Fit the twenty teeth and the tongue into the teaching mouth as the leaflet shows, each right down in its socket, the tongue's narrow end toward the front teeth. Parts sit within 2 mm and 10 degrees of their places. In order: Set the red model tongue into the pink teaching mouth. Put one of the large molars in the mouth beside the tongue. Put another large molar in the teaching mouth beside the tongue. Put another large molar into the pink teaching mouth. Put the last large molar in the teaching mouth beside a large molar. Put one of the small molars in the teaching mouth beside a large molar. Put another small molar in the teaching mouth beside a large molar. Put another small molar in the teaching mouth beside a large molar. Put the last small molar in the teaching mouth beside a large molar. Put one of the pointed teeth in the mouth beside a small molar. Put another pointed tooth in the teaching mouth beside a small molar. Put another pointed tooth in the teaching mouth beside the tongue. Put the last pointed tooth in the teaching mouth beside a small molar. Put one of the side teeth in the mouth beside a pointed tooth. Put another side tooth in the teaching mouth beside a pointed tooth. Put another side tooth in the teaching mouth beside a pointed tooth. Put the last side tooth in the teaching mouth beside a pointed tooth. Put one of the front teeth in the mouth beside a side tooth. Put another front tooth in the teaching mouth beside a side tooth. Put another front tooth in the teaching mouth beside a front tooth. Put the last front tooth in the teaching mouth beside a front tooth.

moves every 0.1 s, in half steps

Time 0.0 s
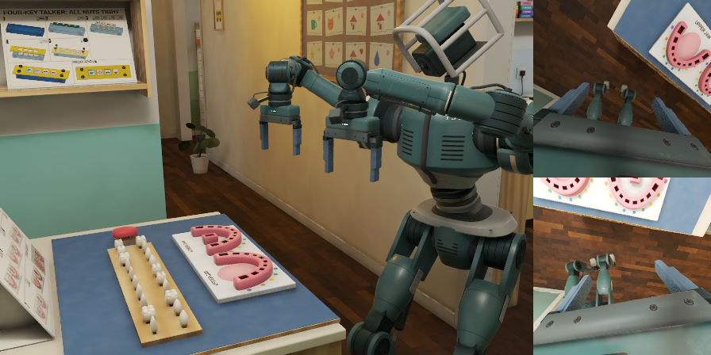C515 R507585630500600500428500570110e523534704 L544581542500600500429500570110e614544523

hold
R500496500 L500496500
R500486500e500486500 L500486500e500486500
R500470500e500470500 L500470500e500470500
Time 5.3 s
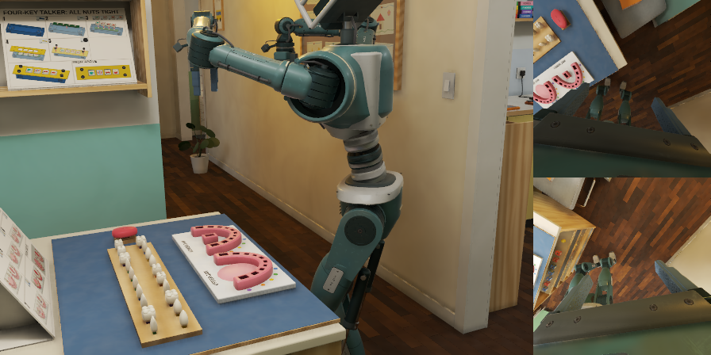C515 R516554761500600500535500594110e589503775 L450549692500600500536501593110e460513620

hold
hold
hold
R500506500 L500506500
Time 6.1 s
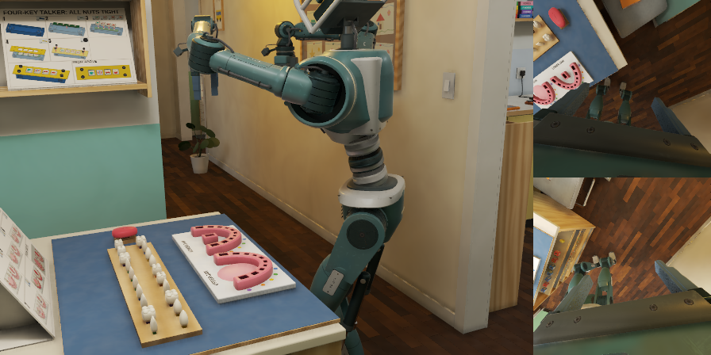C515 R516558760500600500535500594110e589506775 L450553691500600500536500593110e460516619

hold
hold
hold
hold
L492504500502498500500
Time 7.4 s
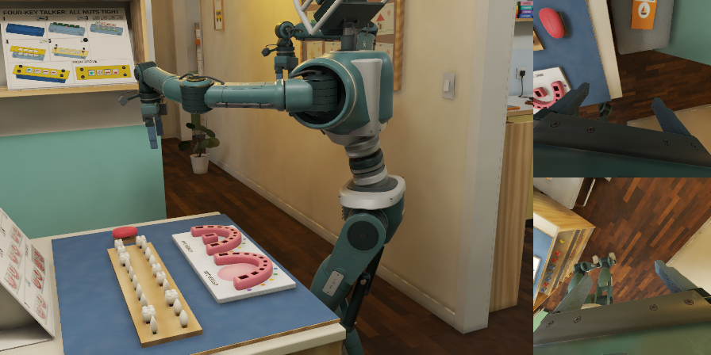C515 R516558760500600500535500594110e589507775 L412585677504599515498485599110e454543608

L398678339488458502500e507588448
L428666333484464502500e511580452
L456640347482472502500e515564456
L476604374484480502500e512546466
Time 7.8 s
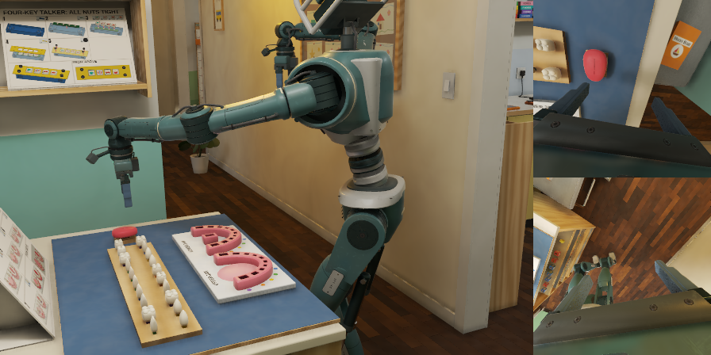C515 R516558760500600500535500594110e589506775 L393625639501600505468496595110e456560598

L489564418490488502500
L495528462494494502500
hold
hold
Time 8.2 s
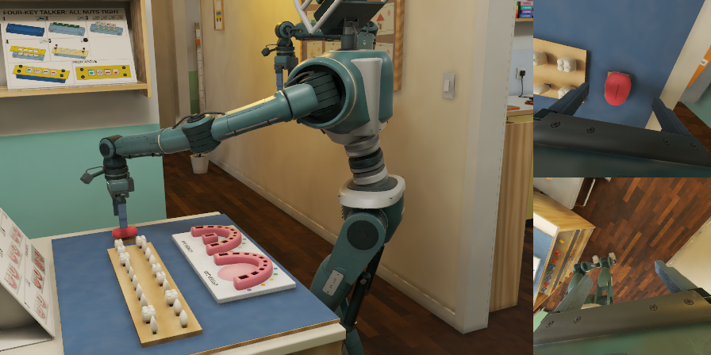C515 R516558760500600500535500594110e589506775 L391634627500600500462500593110e458564595

hold
L504510492500500500460
L508524486500500500460
L506534488500500500460
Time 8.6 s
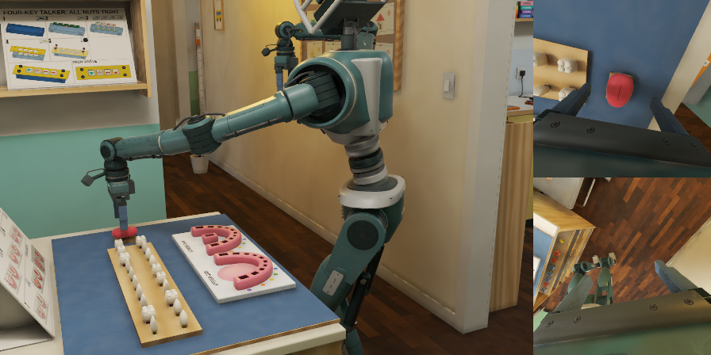C515 R516558760500600500535500594110e589506775 L392636626500600500463500593100e458565594

L502536494500500500461
L500530500
L500520500
L500510502
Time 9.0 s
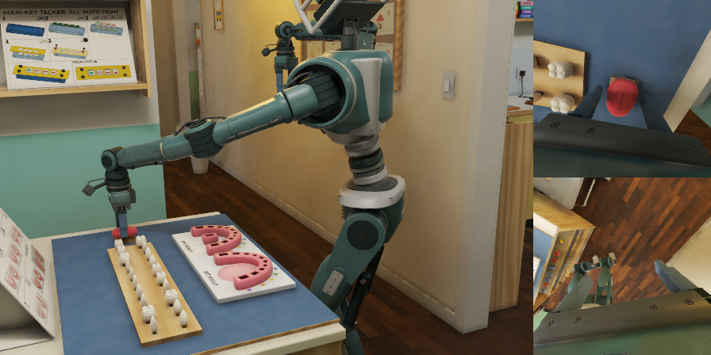C515 R516558760500600500535500594110e589506775 L393642625500600500463500593064e459567596

L500504500
hold
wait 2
L500500500500500500484
hold
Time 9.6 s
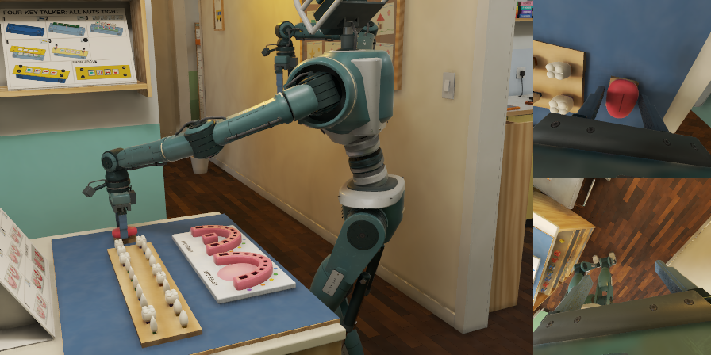C515 R516558760500600500535500594110e589506775 L393643625500600500463500593059e459568596

hold
hold
L500498500
L500492500500500500494
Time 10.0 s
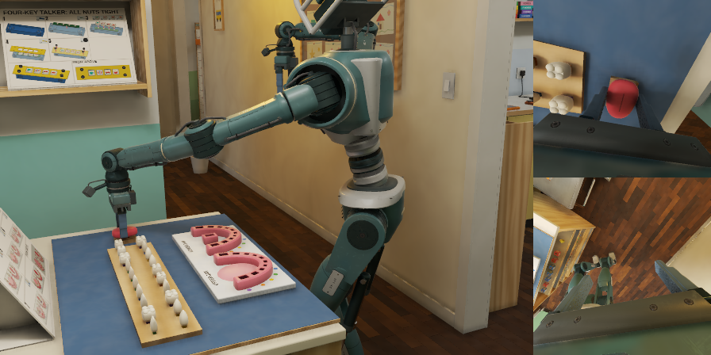C515 R516558760500600500535500594110e589506775 L393643625500600500463500593049e459568596

L500480500
L500454498
L504428498
L520420494
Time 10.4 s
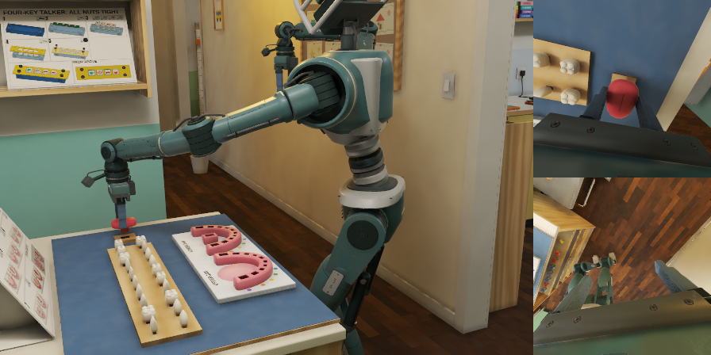C515 R516558760500600500535500594110e589506775 L393633625499600500463500593049e458564591

L542432489
L572460479
L598484471
L618498464
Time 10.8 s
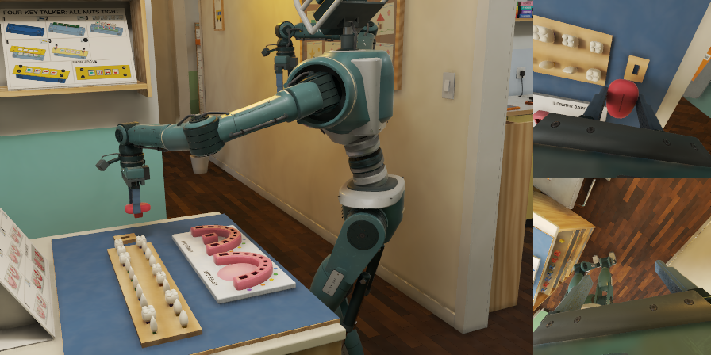C515 R516558760500600500535500594110e589506775 L404624622499600499463500593049e463561571

L630500464
L634502462
L634502462
L628502464500498496500
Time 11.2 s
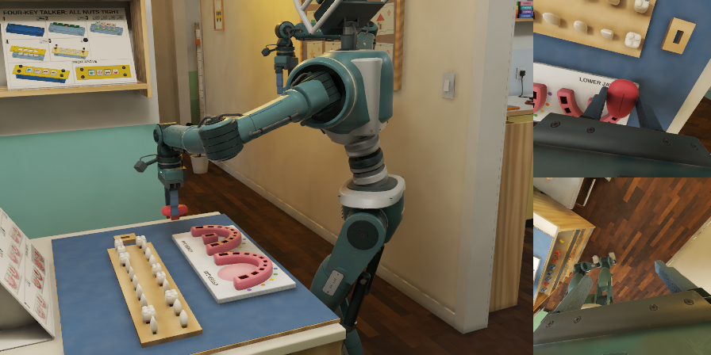C515 R516558760500600500535500594110e589506775 L435623614499600500463500593049e475559551

L618504468
L586512477
L550522487
L522530494
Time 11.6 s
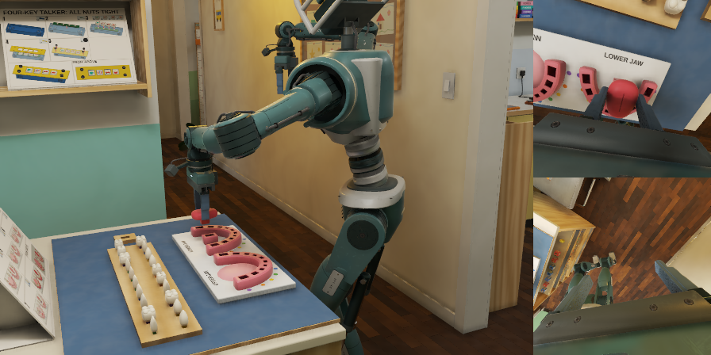C515 R516558760500600500535500594110e589506775 L454625609500600500462500592049e483556542

L508532498
L500524500
L500512502
hold
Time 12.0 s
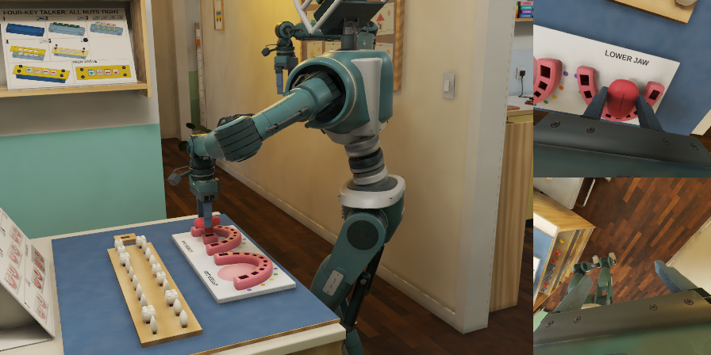C515 R516558760500600500535500594110e589506775 L455630609500600500462500592049e483558542

hold
hold
L504506500
L508512500
L506516500
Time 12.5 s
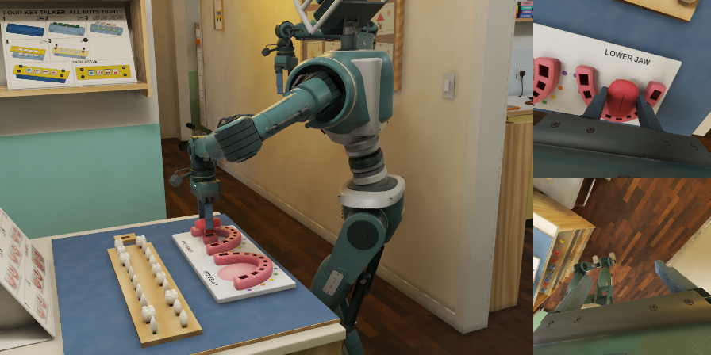C515 R516558760500600500535500594110e589506775 L455631609500600500462500592049e483558542

L502516500
L500518500
L500522500
L500520502
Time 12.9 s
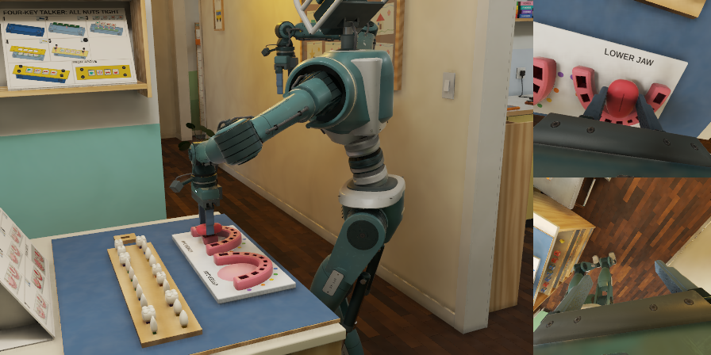C515 R516558760500600500535500594110e589506775 L456636609500600500462500592049e483560543

L500514502
hold
hold
hold
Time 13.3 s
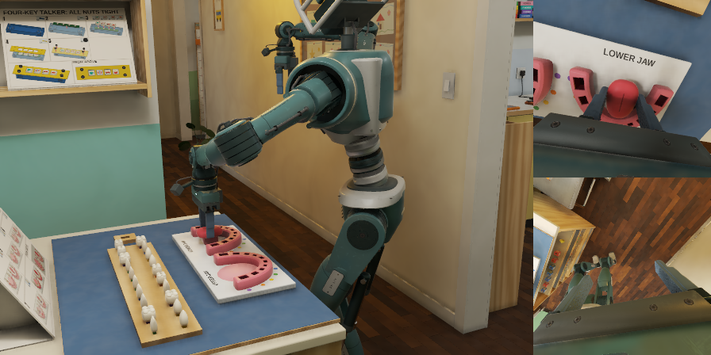C515 R516558760500600500535500594110e589506775 L456638609500600500462500593049e483560543

L498500500500500500514
L498494500500500500512
L500474500
L500454500500498500500
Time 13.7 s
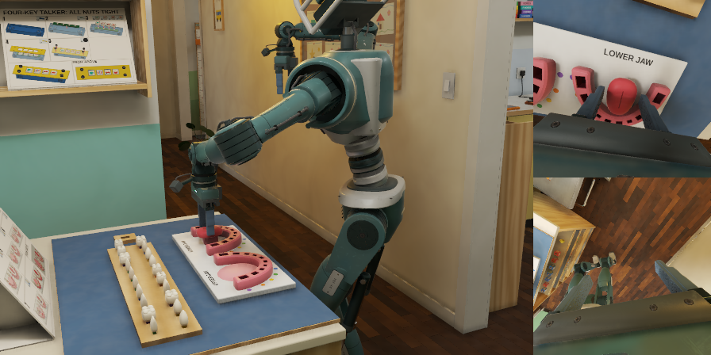C515 R516558760500600500535500594110e589506775 L456634609500600500462500592061e483559543

L496452500500494500500
L486464498500486500500
L468480498500470500500
L452494499500454500500
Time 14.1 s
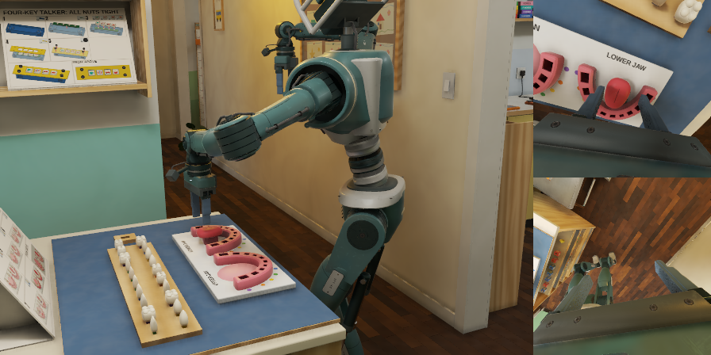C515 R516558760500600500535500594110e589506775 L452627609500600500451500587061e483557542

L440500499500442500500
L436500499500436500500
L434500497500436500500
L434500499500436500500
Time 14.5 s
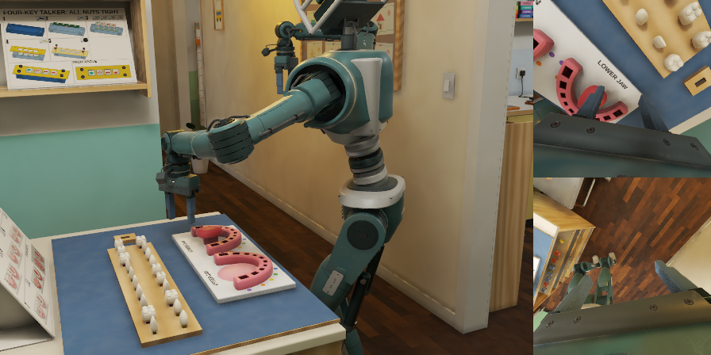C515 R516558760500600500535500594110e589506775 L437627608500600500414500551061e479560547

L434500499500436500500
L434500499500436500500
L434498497500436500500
L434500497500436502500
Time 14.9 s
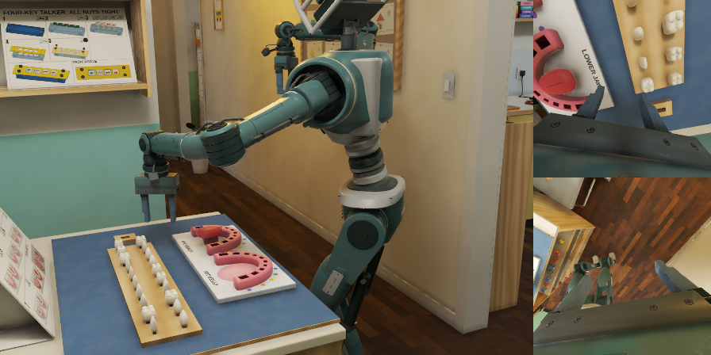C515 R516558760500600500535500594110e589506775 L424627608501600500401501511061e474562553

L436500499500436502500
L440504499500440500500
L454516499500454500500
L468530498500470502500
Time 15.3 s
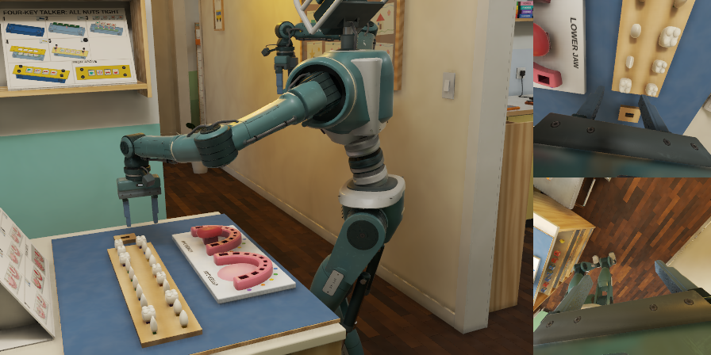C515 R516558760500600500535500594110e589506775 L412629607501600500405501469061e470565560

L484544500500486502500
L494552500
L500548500500500500500
L500536500
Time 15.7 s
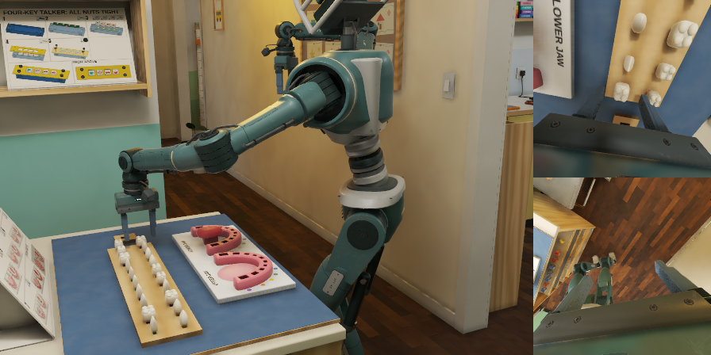C515 R516558760500600500535500594110e589506775 L410640607500600500407500462061e469569564

L500522500
L500510500
hold
hold
hold
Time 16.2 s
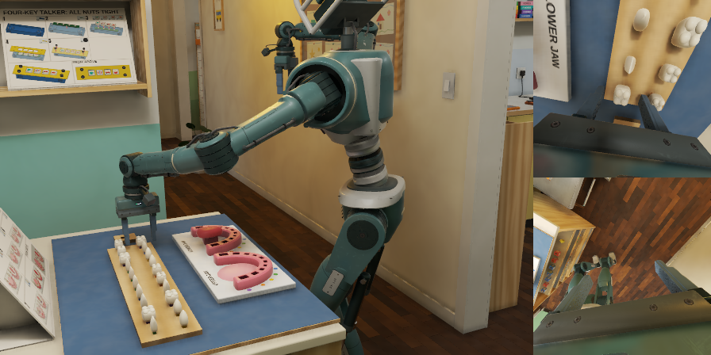C515 R516558760500600500535500594110e589506775 L410642607500600500407500462061e469570565

L500500500500500500460
hold
hold
hold
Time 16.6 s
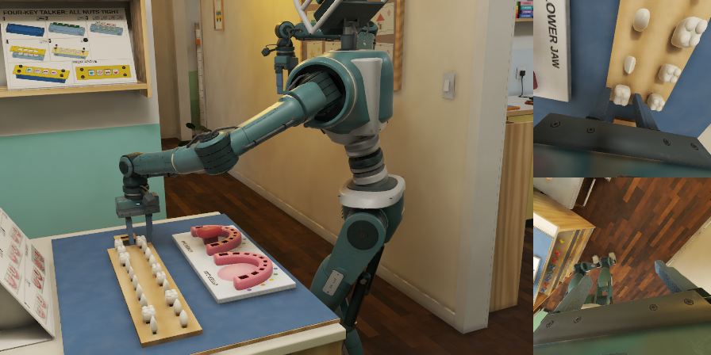C515 R516558760500600500535500594110e589506775 L410642607500600500407500462034e469570564

hold
hold
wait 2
L500496500500500500495
L500488500
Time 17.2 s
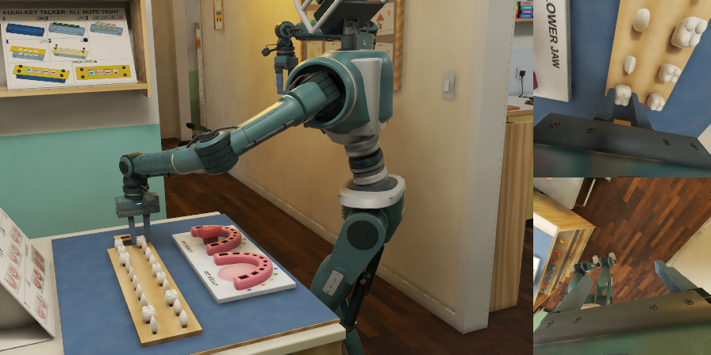C515 R516558760500600500535500594110e589506775 L410642607500600500407500462026e469570564

L500466498
L500438498
L506422502500494500500
L514424508500484500500
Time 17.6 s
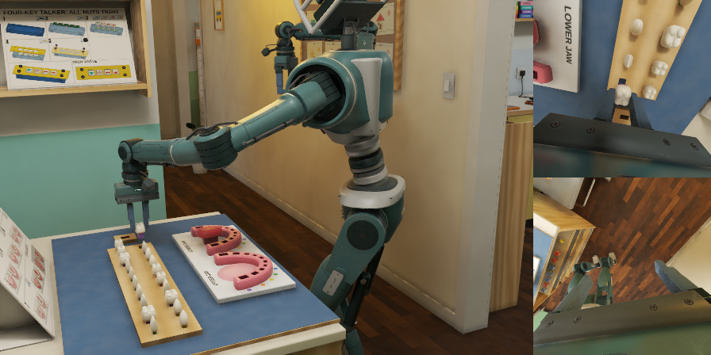C515 R516558760500600500535500594110e589506775 L410630607500600500408500461026e469566561

L530444514500470500500e504476480
L546472521500452498500
L560492527500438498500
L564498531500430498500
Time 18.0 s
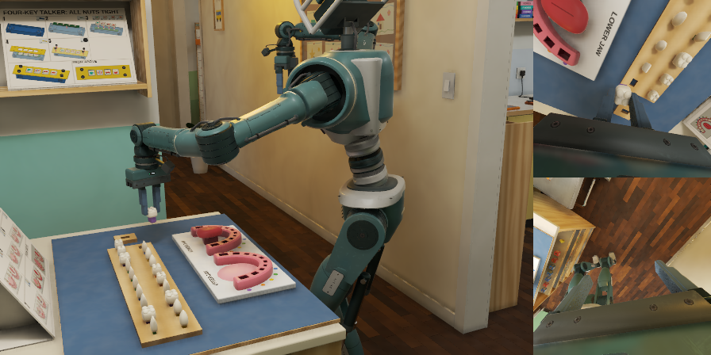C515 R516558760500600500535500594110e589506775 L419622612500600500426500433026e471563557

L566500531500428498500
L566502531500428498500
L566502531500428498500
L566500531500428498500
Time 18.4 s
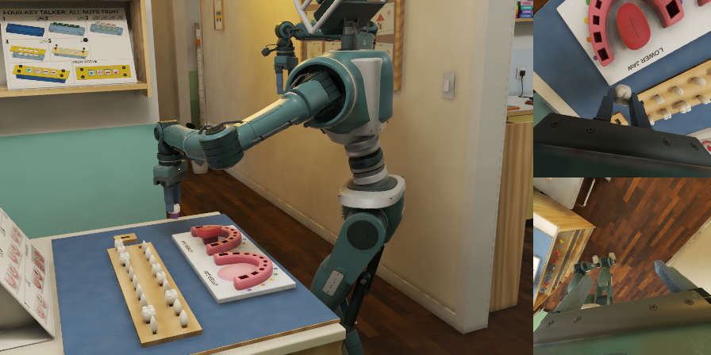C515 R516558760500600500535500594110e589506775 L434622619500600500471500404026e473565555

L564500531500430498500
L560502529500436498500
L546506523500450500500
L528516514500468500500
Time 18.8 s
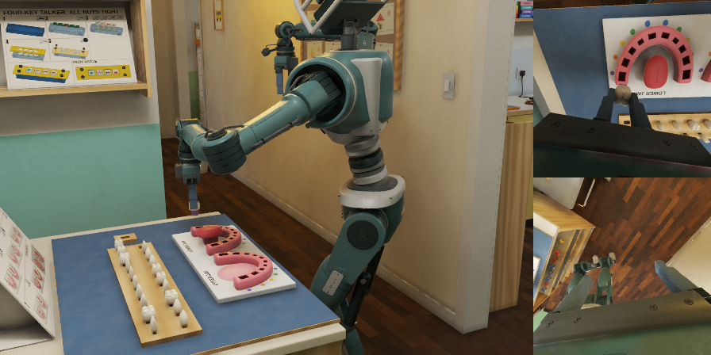C515 R516558760500600500535500594110e589506775 L446623625500600500516500401026e474568556

L514526506500482500500
L506532502
L500526502
L500514500
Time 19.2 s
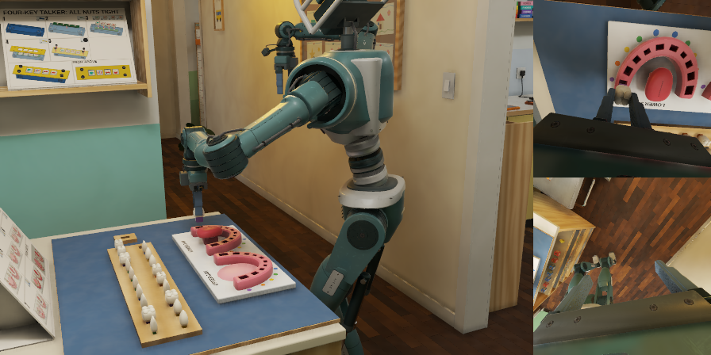C515 R516558760500600500535500594110e589506775 L448629626500600500524500403026e475570556

L500506500
hold
hold
hold
L498504500
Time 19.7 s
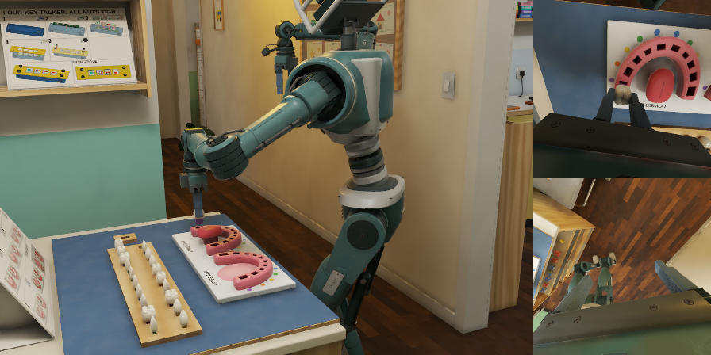C515 R516558760500600500535500594110e589506775 L448629626500600500524500403026e475571556

L498512498502498500500
L500516498
L500518498
L500522500
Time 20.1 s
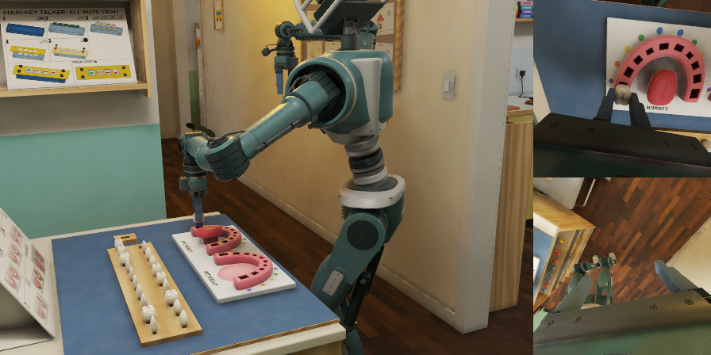C515 R516558760500600500535500594110e589506775 L448632626500600500525500403026e476572556

L500524500
L500520500
L500514500
L500508502
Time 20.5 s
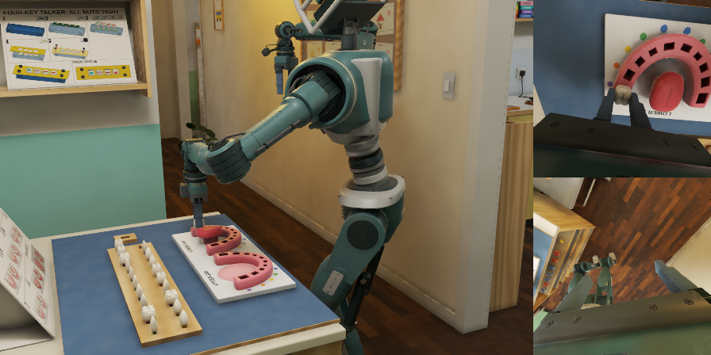C515 R516558760500600500535500594110e589506775 L448637626500600500524500403026e476573557

hold
hold
L500500500500500500517
L500496500
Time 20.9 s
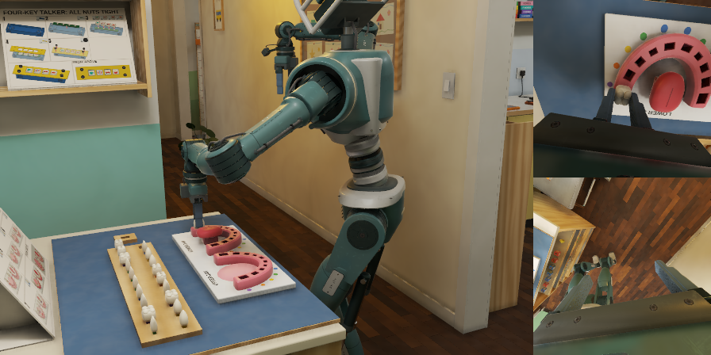C515 R516558760500600500535500594110e589506775 L448637626500600500524500403026e476573557

L500478500
L498460498500502500500
L494460492500506500500
L484470482500514500500
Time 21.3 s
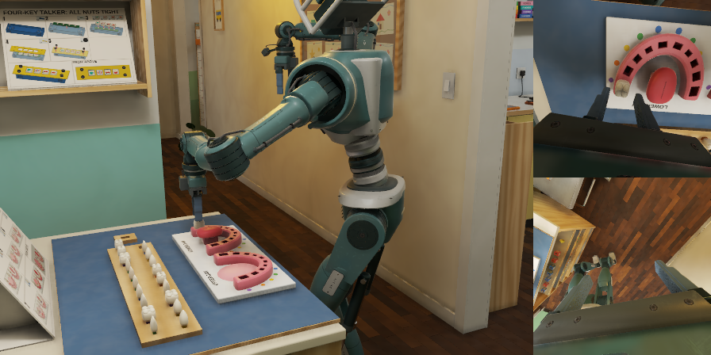C515 R516558760500600500535500594110e589506775 L447631625499600500523500403043e476571556

L465484462500534500500
L447494443500552500500
L437500427500562500500
L431502421500568500500
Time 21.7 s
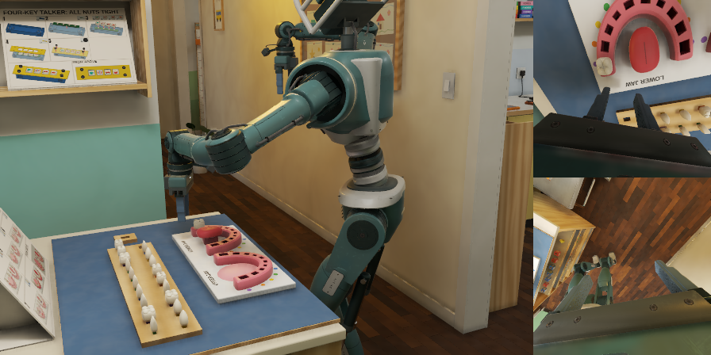C515 R516558760500600500535500594110e589506775 L437628613500600500489500401043e477566551

L427500419500570500500
L427500419500572502500
L427500419500572502500
L427500419500570502500
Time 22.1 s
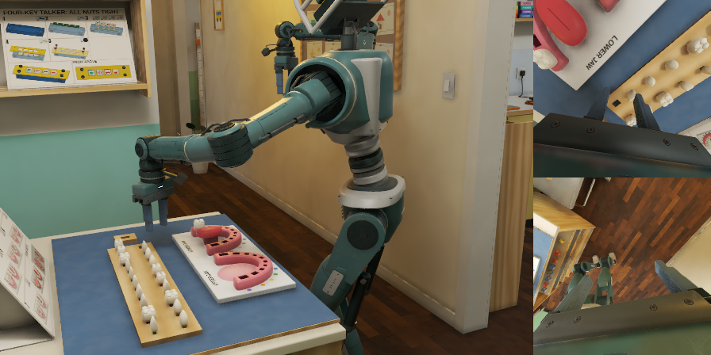C515 R516558760500600500535500594110e589506775 L422628595500600500440500420043e478562548

L429502421500570502500
L433504427500566502500
L447516443500552502500
L465530462498536502500
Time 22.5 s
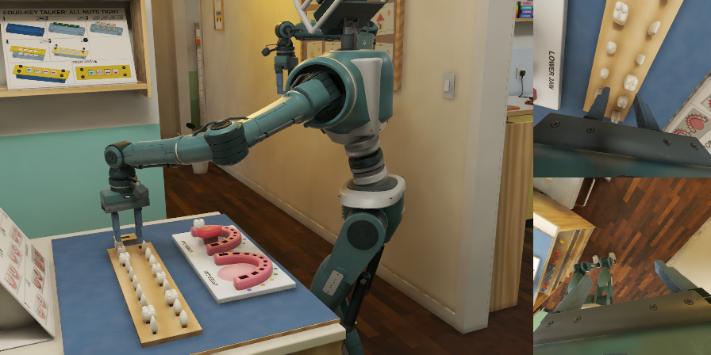C515 R516558760500600500535500594110e589506775 L408630580501600501411501455043e476562550

L484544482498520502500
L494552494
L498548500
L500538502
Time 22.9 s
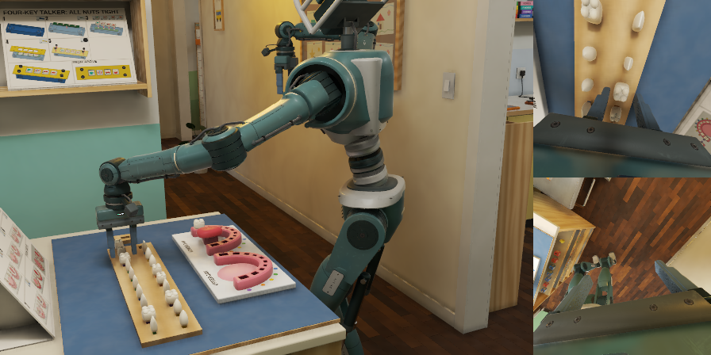C515 R516558760500600500535500594110e589506775 L406639577500600500407500463043e475565554

L500522502
L500510500
L500502500
hold
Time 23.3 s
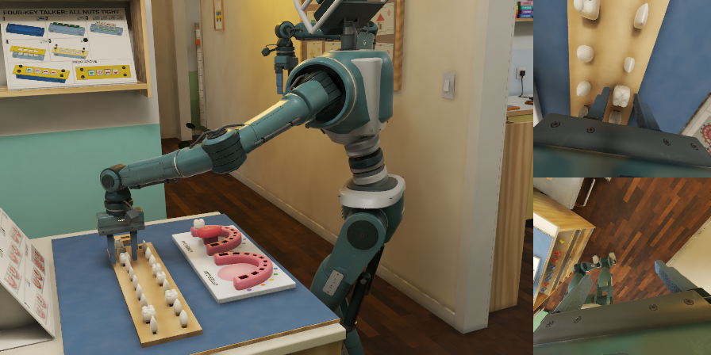C515 R516558760500600500535500594110e589506775 L406643577500600500407500463043e474567555

hold
L500500500500500500479
hold
hold
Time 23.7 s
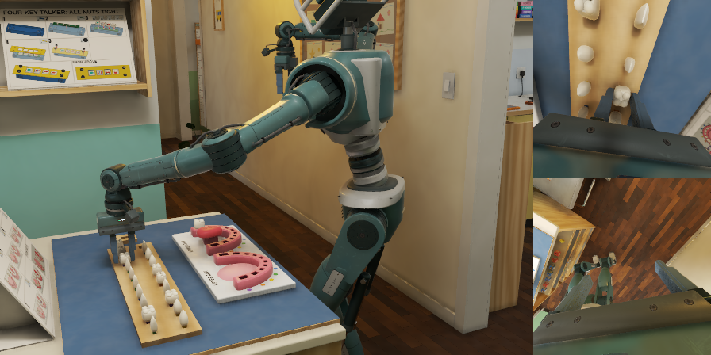C515 R516558760500600500535500594110e589506775 L406643577500600500407500463027e475567555

hold
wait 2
L498498498500500500494
L498492498
L498480498
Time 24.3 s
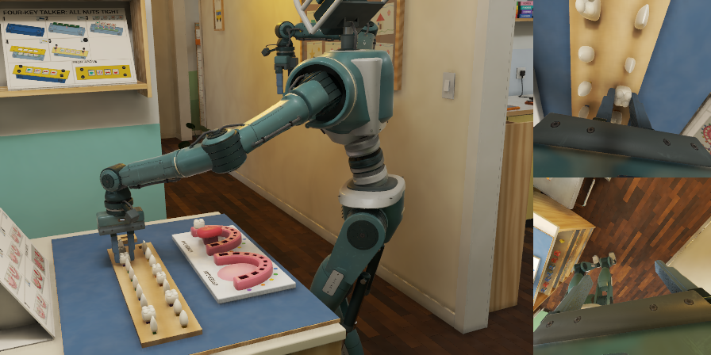C515 R516558760500600500535500594110e589506775 L406643577501600500407501463026e474566555

L498452500
L502426500
L516420504500510500500
L532432508500522500500
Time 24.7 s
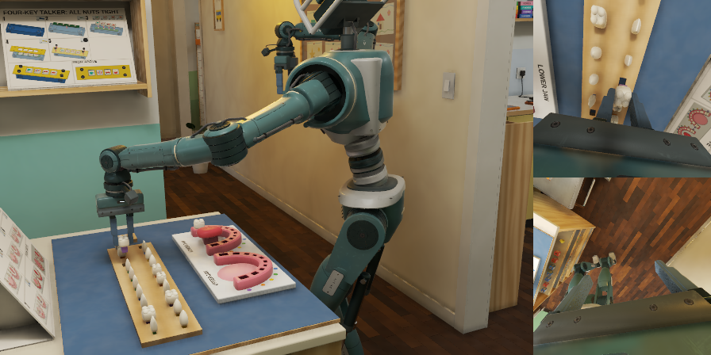C515 R516558760500600500535500594110e589506775 L407629578500600500406500465026e476561550

L556458513500540500500
L580482519500558498500
L594496523500568498500
L598502525500570498500
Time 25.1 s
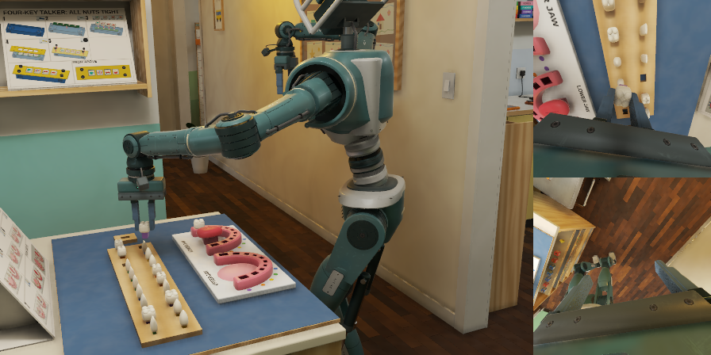C515 R516558760500600500535500594110e589506775 L420623581499600500400499497026e484555541

L600502525500570498500
L600502525500572500500
L602502525500572500500
L600502525500570498500
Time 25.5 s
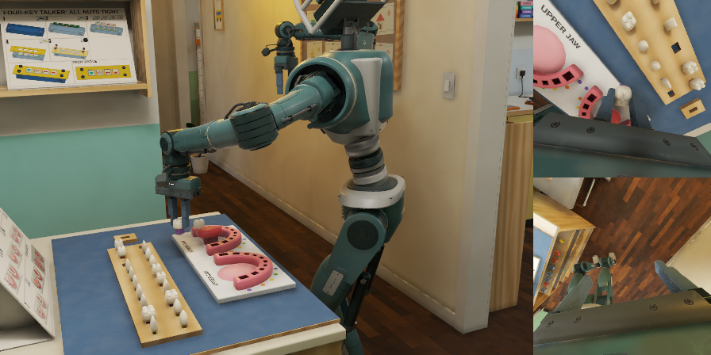C515 R516558760500600500535500594110e589506775 L444623587499600499416499554026e493549534

L592502523500566498500
L582504521500560498500
L558512515502542498500
L532522508502524500500
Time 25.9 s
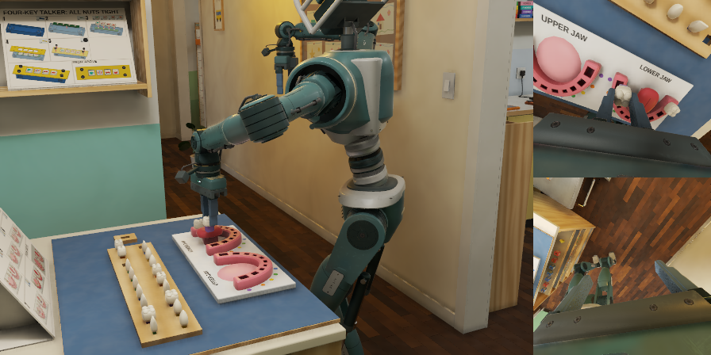C515 R516558760500600500535500594110e589506775 L461624592500600500446500584026e498545531

L512530502500510500500
L504530502
L500522500
L500510500
